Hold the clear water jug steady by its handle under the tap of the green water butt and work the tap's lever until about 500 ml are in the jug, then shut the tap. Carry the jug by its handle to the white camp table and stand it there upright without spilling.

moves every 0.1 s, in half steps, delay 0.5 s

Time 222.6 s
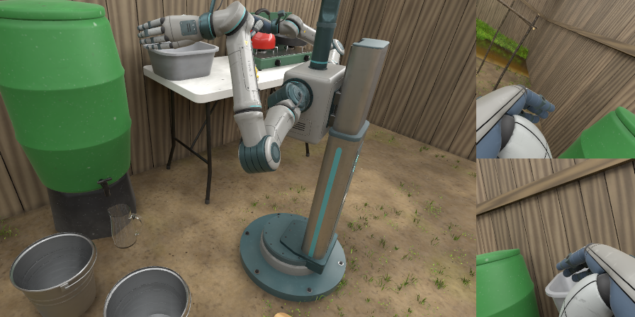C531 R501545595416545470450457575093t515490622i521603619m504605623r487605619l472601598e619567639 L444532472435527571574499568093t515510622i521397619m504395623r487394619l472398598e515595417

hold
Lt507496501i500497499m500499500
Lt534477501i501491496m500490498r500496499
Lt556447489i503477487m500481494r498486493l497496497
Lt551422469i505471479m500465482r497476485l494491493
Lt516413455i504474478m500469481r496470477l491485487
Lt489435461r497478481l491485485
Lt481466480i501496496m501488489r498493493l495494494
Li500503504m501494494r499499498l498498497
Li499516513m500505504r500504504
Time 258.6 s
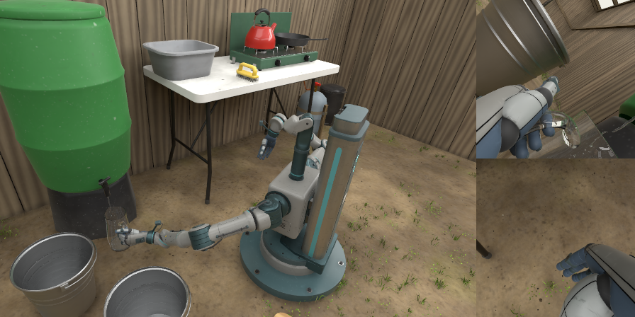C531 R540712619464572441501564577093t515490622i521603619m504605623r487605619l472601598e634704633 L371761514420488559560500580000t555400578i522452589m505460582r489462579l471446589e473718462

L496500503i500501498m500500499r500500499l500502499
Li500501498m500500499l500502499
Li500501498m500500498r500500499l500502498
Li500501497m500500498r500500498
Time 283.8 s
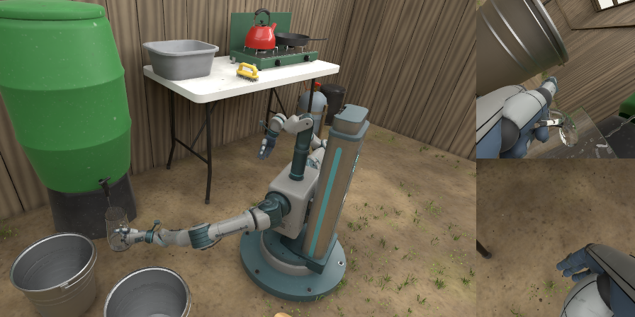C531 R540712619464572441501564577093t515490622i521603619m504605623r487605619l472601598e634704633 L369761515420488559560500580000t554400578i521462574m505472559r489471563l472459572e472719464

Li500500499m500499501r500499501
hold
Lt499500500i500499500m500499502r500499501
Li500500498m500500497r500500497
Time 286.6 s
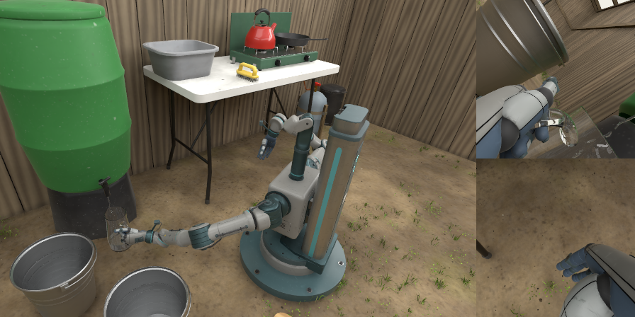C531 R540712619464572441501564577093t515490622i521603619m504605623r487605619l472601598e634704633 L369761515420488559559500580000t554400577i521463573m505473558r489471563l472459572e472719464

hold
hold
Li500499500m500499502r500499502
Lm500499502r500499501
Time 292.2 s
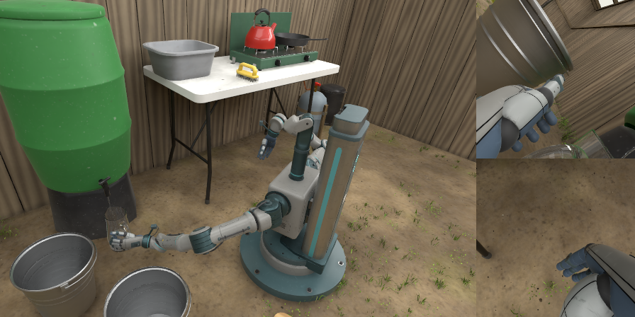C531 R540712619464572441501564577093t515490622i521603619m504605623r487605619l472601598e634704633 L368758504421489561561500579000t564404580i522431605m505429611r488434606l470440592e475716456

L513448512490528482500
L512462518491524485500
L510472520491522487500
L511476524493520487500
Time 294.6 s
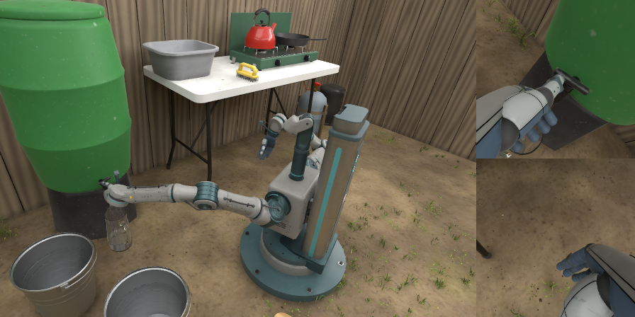C531 R540712619464572441501564577093t515490622i521603619m504605623r487605619l472601598e634704634 L374710520516541590592460502000t565405580i522431605m505429611r488434606l470440592e476673471

R498502500 L501502516
Lt504496493
L500504502500500498500t504496492
R500502500 Lt505496492
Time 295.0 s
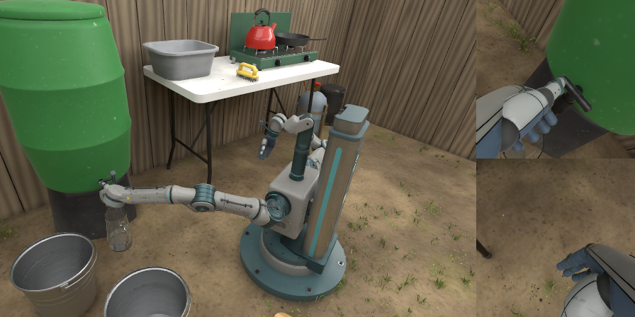C531 R540712618463572441500564577093t515490622i521603619m504605623r487605619l472601598e634704634 L370709520513540591592462504000t562407584i522431605m505429611r488434606l470440592e474678473

Lt503498494
R500500500 L502502502497506496500t501501500
Lt502502501
L507500495t501502501
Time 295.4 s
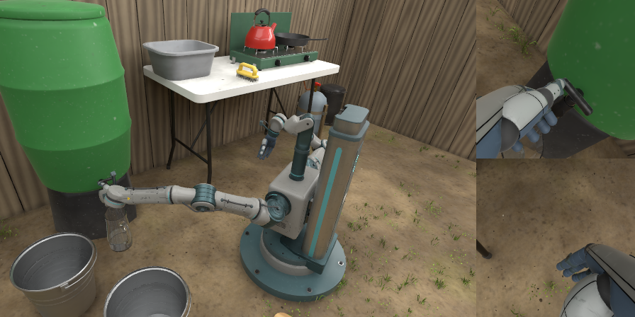C531 R541712618463572441501564577093t515490622i521603619m504605623r487605619l472601598e634704634 L369709520511540591593464505000t561406584i522431605m505429611r488434606l470440592e474677472

L515502485t500502502
L521506471500498502500t499502503
L525516462501492506500
L523524461504484509500t499500502
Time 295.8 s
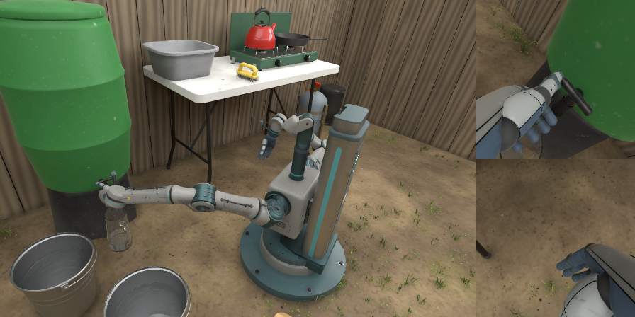C531 R541712619463572441501564577093t515490622i521603619m504605623r487605619l472601598e635704633 L369710520510539591593463505000t565402575i522431605m505429611r488434606l470440592e474677472

L513530471507478513500
L504536479507474517500
L498538482507472517500
L499538484507472517500
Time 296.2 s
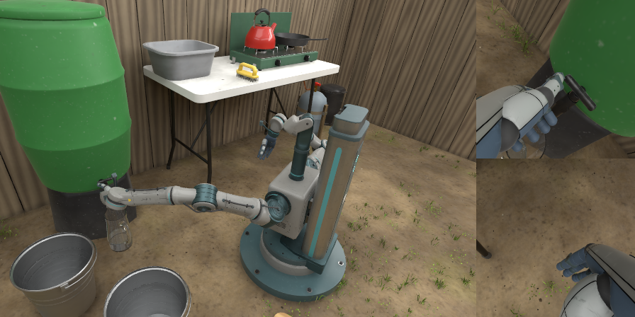C531 R541712619464572441501564577093t515490622i521603619m504605623r487605619l472601598e634704633 L372710517510539591593463505000t565404578i522431605m505429611r488434606l470440592e476673468

L500540488507472517500
L501538496507474515500
L499530496506480511500
L498520492506484509500
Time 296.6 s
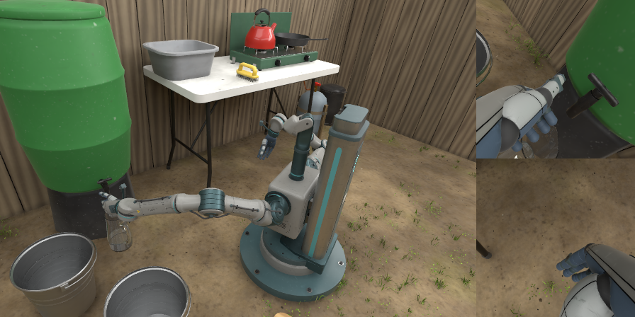C531 R541712619463572441501564577093t515490622i521603619m504605623r487605619l472601598e635704633 L374717511492535593594472518000t565404580i522431605m505429611r488434606l470440592e483669455

L498518490504486509500
L497520484504482511500
L497520482507478513500
L497522484509476515500
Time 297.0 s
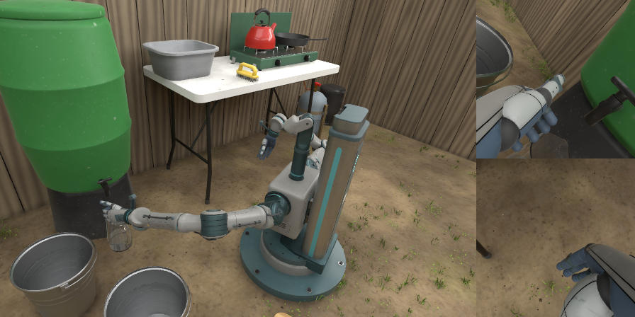C531 R541712619463572441501564577093t515490622i521603619m504605623r487605619l472601598e635704633 L373725509470528591592482536000t564404580i522431605m505429611r488434606l470440592e486683441

L498528490509476517500
L498534492509474517500
L498536492510472518500
L496538491508472519500
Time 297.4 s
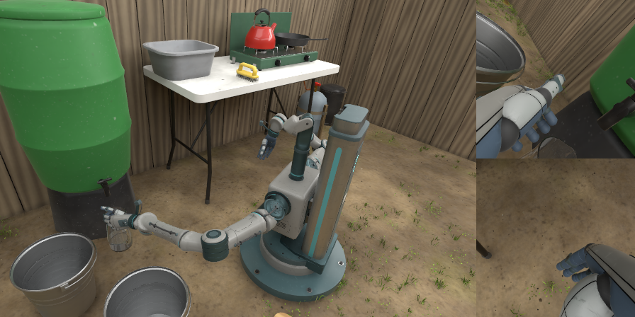C531 R541712619463572441501564577093t515490622i521603619m504605623r487605619l472601598e634704633 L372730506457523587588487547000t564404580i522431605m505429611r488434606l470440592e488700434

L496540491508472519500
L496540491509472517500e468512543
L496546493509472517500e465516552
L495554497507472517500e467526560
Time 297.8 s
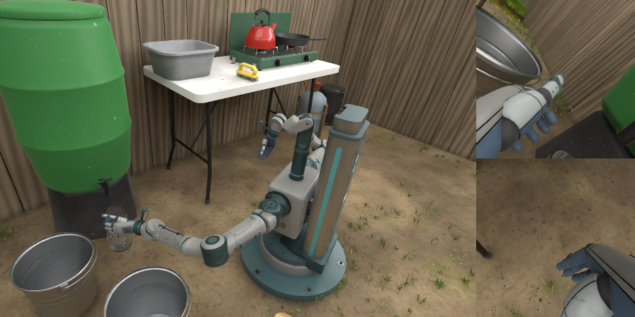C531 R541712619464572441501564577093t515490622i521603619m504605623r487605619l472601598e634704633 L371736502439512578578493562000t564404580i522431605m505429611r488434606l470440592e487705435

R498500500 L498566509504480509500e469534561
L500566520503490504500e476536556
R500500500 L501558526
L503544526
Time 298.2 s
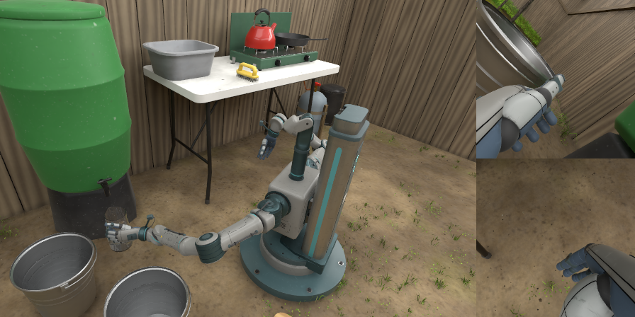C531 R541712619464572441501564577093t515490622i521603619m504605623r487605619l472601598e634704633 L370743499423498564564498577000t564404580i522431605m505429611r488434606l470440592e482709442

L502524520
L503512514
L502502508
hold
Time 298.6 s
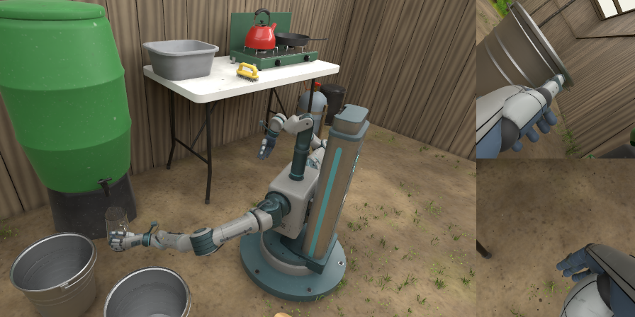C531 R540712619464572441501564577093t515490622i521603619m504605623r487605619l472601598e634704633 L369756500416489553553500585000t564404580i522431605m505429611r488434606l470440592e475715454

hold
hold
L501500504
L504500511
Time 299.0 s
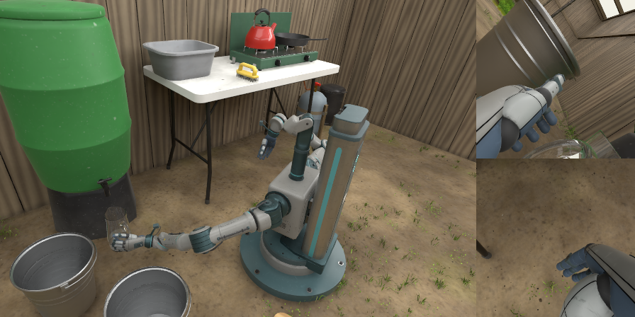C531 R541712619464572441501564577093t515490622i521603619m504605623r487605619l472601598e634704633 L370762505416489552553500585000t564404580i522431605m505429611r488434606l470440592e474718459

L508500519500498500500
L509500523
L511500524
L512500522
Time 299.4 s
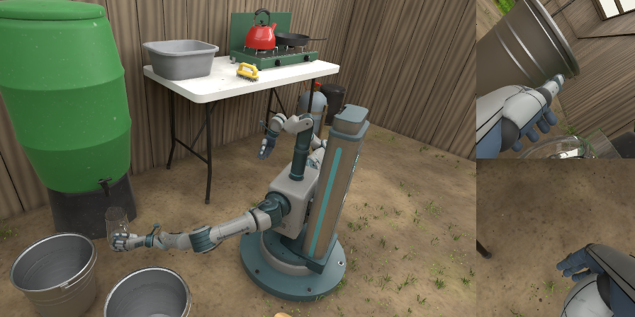C531 R541712619464572441501564577093t515490622i521603619m504605623r487605619l472601598e634704633 L370762505415489552553500585000t564404580i522431605m505429611r488434606l470440592e474719460

L509500515
L506500509
hold
hold
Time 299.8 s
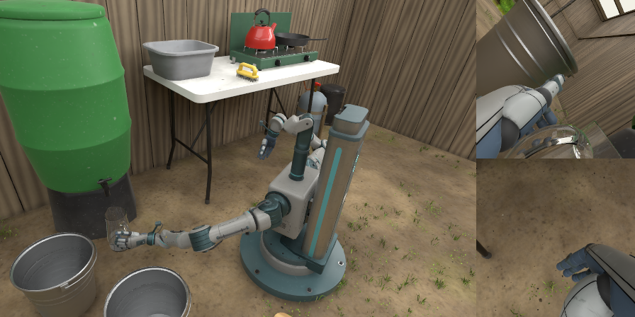C531 R541712619464572441501564577093t515490622i521603619m504605623r487605619l472601598e634704633 L371762509415489552552500586000t564404580i522431605m505429611r488434606l470440592e473719461

Li500513493m500513492r500513492
hold
Li499512492m500513491r500512492
Li499511490m500512490r501512490
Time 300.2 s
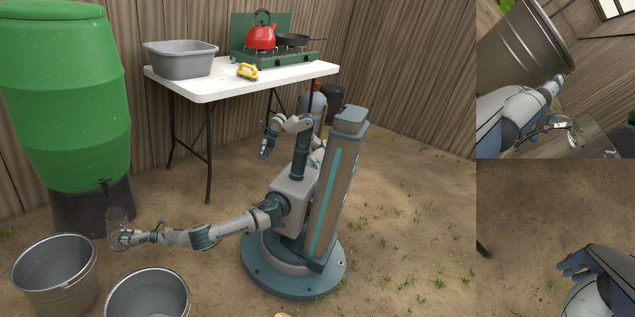C531 R541712619464572441501564577093t515490622i521603619m504605623r487605619l472601598e634704633 L373762512415489552552500586000t564404580i522431605m505429611r488434606l470439592e473719463

Li499512490m500513489r501512489
Li500499501m500513487r501512487
Lm500513485r500511486
Li500500499m500499500r500499500l500502499
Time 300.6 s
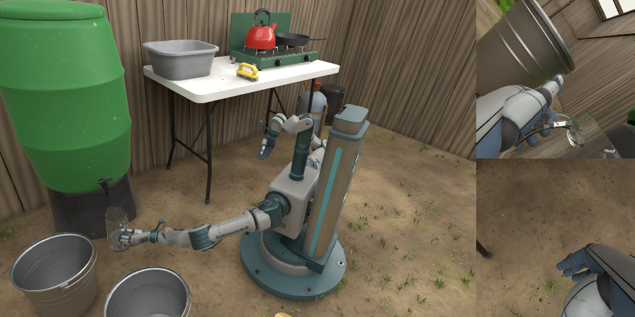C531 R541712619464572441501564577093t515490622i521603619m504605623r487605619l472601598e634704633 L373762512415489552552500585000t564404580i522440600m505439606r488444600l469439592e473719463

Lt499500500i500501499m500499500r500499500
L500500500m500500499r500500499l501502499
Lt498499500i500502498m500501498r500500499l501503499
Lt496498499m500501498r500501498l501503498
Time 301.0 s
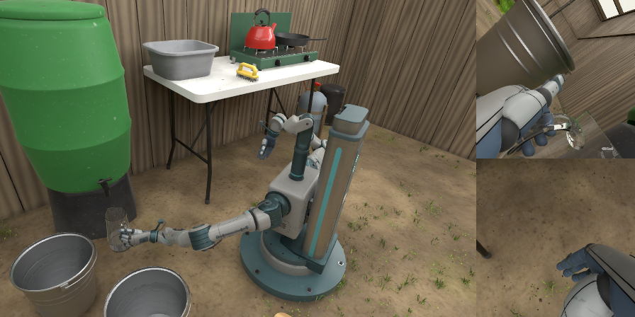C531 R541712619464572441501564577093t515490622i521603619m504605623r487605619l472601598e634704633 L373762512415489552552500585000t564404580i521451592m505454593r489458587l470439592e473719463

Li500502497m500501498l500503498
Li500502497m500502496r500501497l500502499
L498500500t496499499m500501497
L496500503t496498499m500501498l500501499
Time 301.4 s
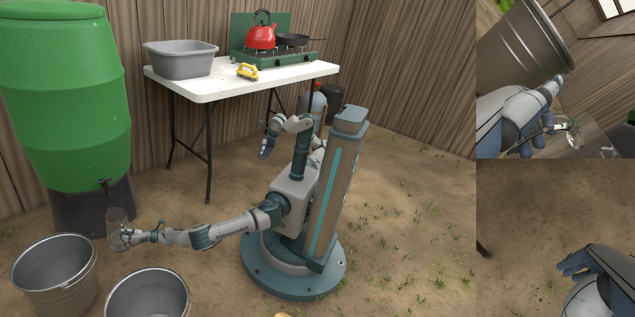C531 R541712619463572441501564577093t515490622i521603619m504605623r487605619l472601598e634704633 L373762512415489552552500585000t564404580i522449594m505457588r489460583l470441591e473719463

L496500503t496499499i500501498m500500499l500502499
L496500503t497499500
L496500503i500501498m500501498r500501498
L496500503m500500499r500500499l500502499
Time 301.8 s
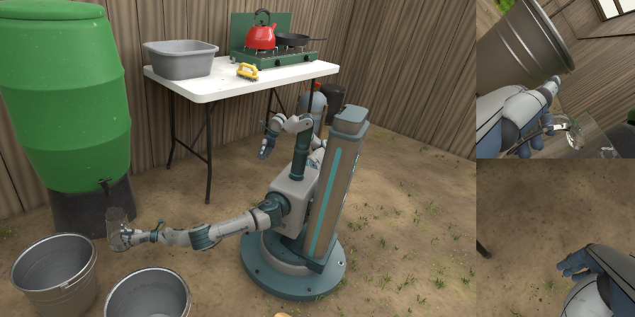C531 R541712619464572441501564577093t515490622i521603619m504605623r487605619l472601598e634704633 L373762512415489552552500585000t560402579i522451591m505459585r489461582l470445589e473719463

L496500503i500501498m500500499
Li500501498m500500498r500500499l500502498
Li500502497l501502498
Li500502497m500500497r500500498l501502498
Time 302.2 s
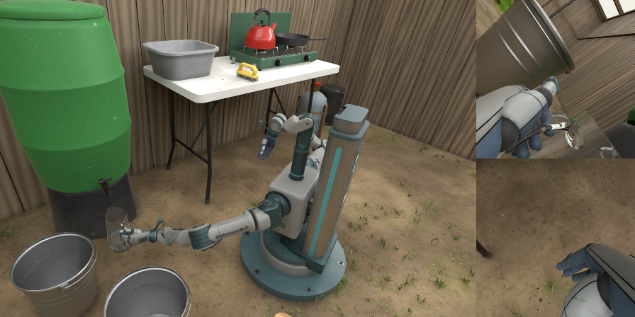C531 R541712619464572441501564577093t515490622i521603619m504605623r487605619l472601598e634704633 L372762513415489552552500586000t555400578i522452589m505460583r489461580l471447589e473719464

Li500502497m500501497r500501498l500502498
Li500502497r500501498l500502498
Li500502496m500501496r500501497
Lt499500499i500501497
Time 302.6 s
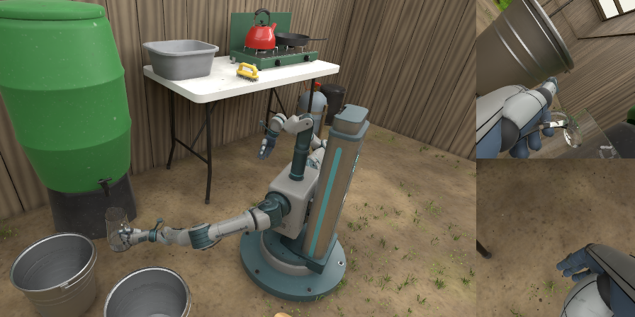C531 R541712619464572441501564577093t515490622i521603619m504605623r487605619l472601598e634704633 L372762513415489552552500585000t554400578i522453587m505460581r489462579l471448588e472719464

L500494500500500502500m500500498
L498486500502500502500m500500499r499500500l500501499
L498474500503500504500r500500499
L502460500503500506500i500501498l500501499
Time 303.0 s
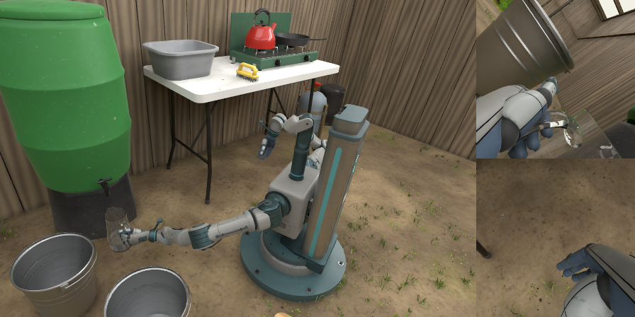C531 R541712619464572441501564577093t515490622i521603619m504605623r487605619l472601598e634704633 L372762513415489552552500585000t554400578i522455584m505461579r489462577l471451585e472719464

L507448493505498505500t501500501i500501498m500500498l500501498
L513442485505498505500i500501497r500500498l500502498
L523446473505492505500m500500497
L533450461505486505500i500502495m500501495r500501496l500501498
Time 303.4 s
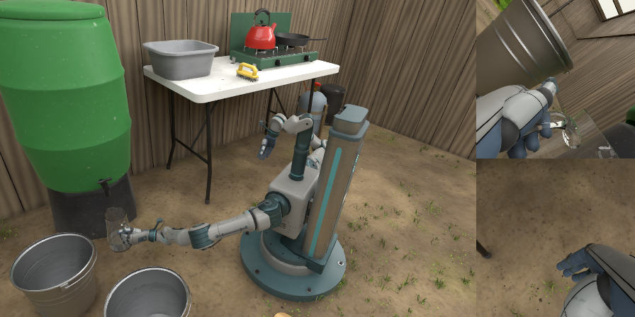C531 R541712619464572441501564577093t515490622i521603619m504605623r487605619l472601598e634704633 L371761514415488552552500585000t553400577i522456582m505462578r489463575l471452584e472719464

L540450453507482505500l500501498e519486453
L545454450507482503500m500501495
L549446460507486503500i501501495m500501495r500501496l500501498
L550436476505492505500l500501498
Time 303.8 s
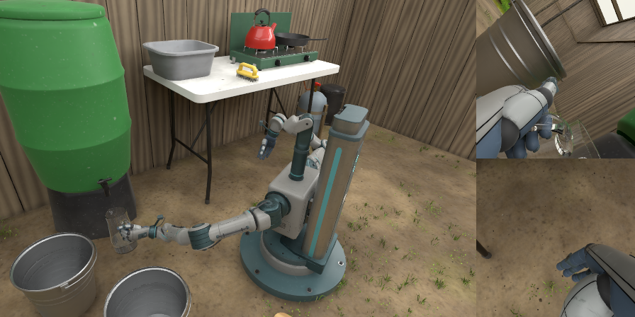C531 R540712619464572441501564577093t515490622i521603619m504605623r487605619l472601598e634704633 L373753512415484550551499586000t554400578i521457582m505462577r489463575l471453582e473715460

L547428493505500507500m500500495r500501496
L541430502503506506500m500500495r500501496l500501498
L532438506503506506500m500500495
L526448507503506506500m500500495r500500496l500501498
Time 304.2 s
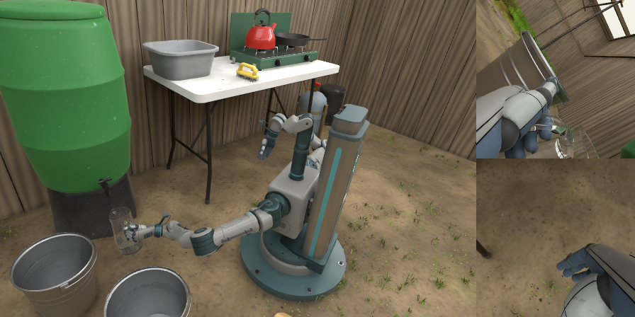C531 R540712619464572441501564577093t515490622i521603619m504605623r487605619l472601598e634704633 L382745502410482539540497591000t554400578i521459581m505464575r489465573l472455580e477711450

L519462504503504504500i500501495m500500495r500500496
L511474502i500501495m500500495l500501498
Li500501495m500500495r499500496
Li501501494m500500495l500501498
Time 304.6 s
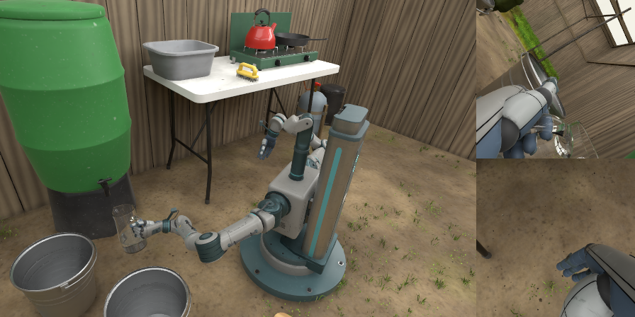C531 R540712619464572441501564577093t515490622i521603619m504605623r487605619l472601598e634704633 L392733498409481537539496592000t554400578i521459581m505466572r489466571l472456578e483707440

Lm500500495r500500496
L500492502m500500495r500500496l500501498
Lm500500495
Lm500500495r500500496l501501498
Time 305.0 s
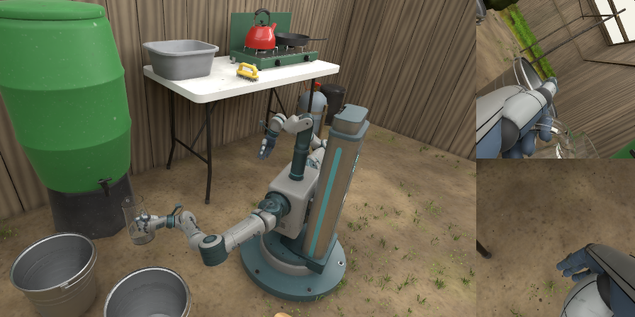C531 R540712619464572441501564577093t515490622i521603619m504605623r487605619l472601598e634704633 L397727499410480540541496591000t554400578i521460580m505467570r489468569l472457576e486706436

L500490500i500501494m500499495r500500496
L500490500504500501500m500499495l500501498
L500490500m500499495r500500496
Li501501494m500499495r500500496l500501498
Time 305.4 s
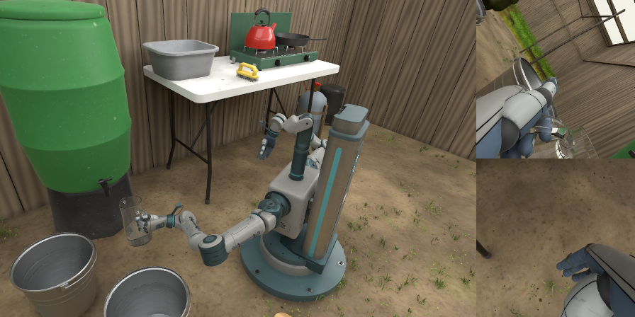C531 R540712619464572441501564577093t515490622i521603619m504605623r487605619l472601598e634704633 L397726499410480540541496591000t554400578i521461580m505469566r489469567l471458574e486706436

Lm500499495
Lm500499495r500500496
R500498500 L500490502m500499495l500501498
R500494500 L500486500i501501494m500499495r500500496
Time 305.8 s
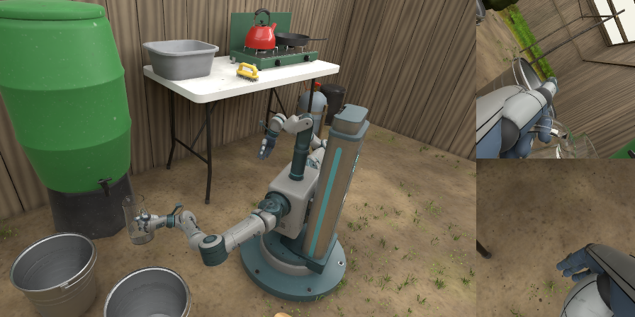C531 R540712619464572441501564577093t515490622i521603619m504605623r487605619l472601598e634704633 L397726499411479540541496591000t554400578i521462579m505471563r489470565l472459572e486706436

R502486500e500488500 L500480500r500500496e502488498
R502480500e502480500 L500474500504500501500i501500494e500480500
R502474500e502472500 L500466502i501500493r500499496l500501498e500472500
R502470500e502468500 L500462502r499499496e500466500
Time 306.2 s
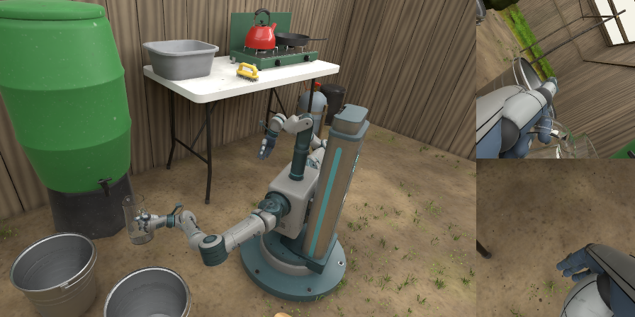C531 R540712619464572441501564577093t515490622i521603619m504605623r487605619l472601598e634704633 L397726499411479540541496591000t554400578i521463578m505472560r489471563l472460571e486706436

R502462500e500462500 L500456500e500460500
R500456502e498458500 L500450500r500499496e502458498
R500450502e496456503 L500444500i501500493r500499496l500501498e504456497
R502448500e496454503 L500442500e504454497
